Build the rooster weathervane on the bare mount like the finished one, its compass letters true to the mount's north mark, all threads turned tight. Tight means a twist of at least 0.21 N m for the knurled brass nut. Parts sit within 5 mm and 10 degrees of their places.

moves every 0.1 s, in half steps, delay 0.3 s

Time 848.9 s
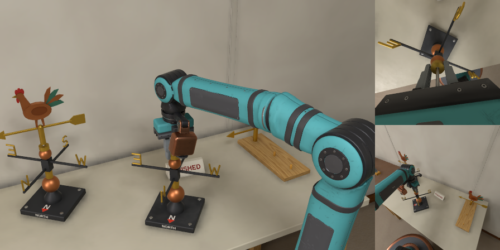C529 R486695549500600500593500537031

R500498498500648500500
R500498498500650500500
R500498498500650500500
R499498498500650500500
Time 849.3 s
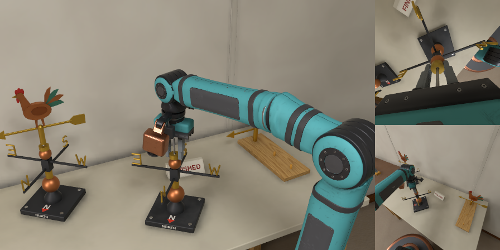C529 R486695549500600500588500452031

R498498500500648500500
R498498500500648500500
R498498500500648500500
R498498500500650500500
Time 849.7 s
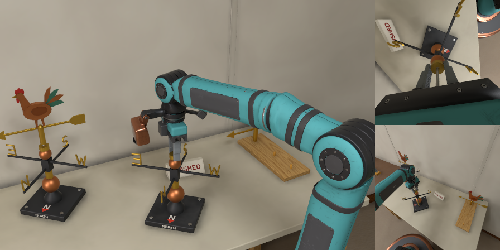C529 R486695549500600500523500403031

R498498500500650500500
R500498500500648500500
R500498500500648500500
R500498500500648500500
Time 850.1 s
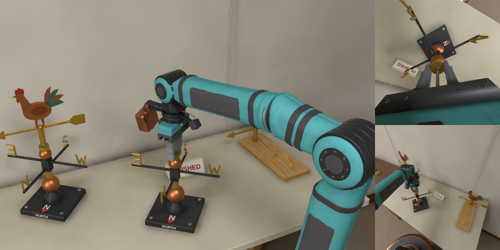C529 R486695549500600500444500417031

R500498500502650500500
R500498500502650500500
R500498500500648500500
R500498500500648500500
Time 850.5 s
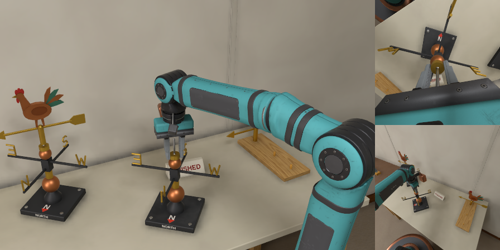C529 R486695548500600500401500486031

R502498500500648500500
R502498500500650500500
R502498500500650500500
R502498500500650500500
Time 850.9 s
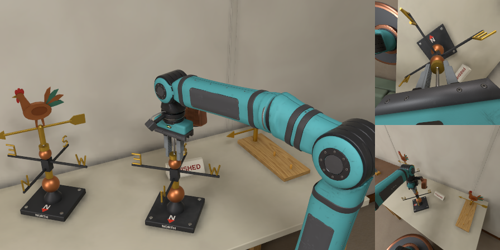C529 R486695549500600500423500564031

R502498500500648500500
R502498500500640500500
R502498499500602500500
R502498499500558500500
